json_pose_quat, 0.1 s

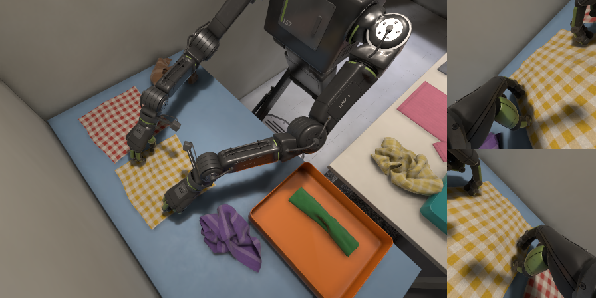R 664 -106 22, 1 0 -100, 98 18 1, 30, tips 15 25 124, 23 69 125, 6 70 125, -10 41 65, -21 39 59. L 675 108 15, 0 0 -100, -98 17 0, 47, tips 15 -16 125, 24 -78 126, 6 -77 125, -10 -40 66, -21 -39 59. Base. Camera 745 349 830, -34 -32 -88, -76 65 5
{"right": {"position": [0.664, -0.106, 0.022], "rotation": [0.003, 0.640, 0.769, 0.006], "gripper": 0.030, "thumb": [0.015, 0.025, 0.124], "index": [0.023, 0.069, 0.125], "middle": [0.006, 0.070, 0.125], "ring": [-0.010, 0.041, 0.065], "little": [-0.021, 0.039, 0.059]}, "left": {"position": [0.675, 0.108, 0.015], "rotation": [0.001, -0.643, 0.766, 0.000], "gripper": 0.047, "thumb": [0.015, -0.016, 0.125], "index": [0.024, -0.078, 0.126], "middle": [0.006, -0.077, 0.125], "ring": [-0.010, -0.040, 0.066], "little": [-0.021, -0.039, 0.059]}, "base": [0.000, 0.000, 0.000]}

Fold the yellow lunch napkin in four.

{"right": {"position": [0.663, -0.106, 0.021], "rotation": [0.004, 0.640, 0.768, 0.007], "gripper": 0.046, "thumb": [0.015, 0.016, 0.124], "index": [0.023, 0.077, 0.125], "middle": [0.006, 0.077, 0.125], "ring": [-0.010, 0.040, 0.066], "little": [-0.021, 0.039, 0.060]}, "left": {"position": [0.675, 0.108, 0.013], "rotation": [0.000, -0.643, 0.766, 0.002], "gripper": 0.048, "index": [0.024, -0.079, 0.126], "middle": [0.006, -0.079, 0.126]}}
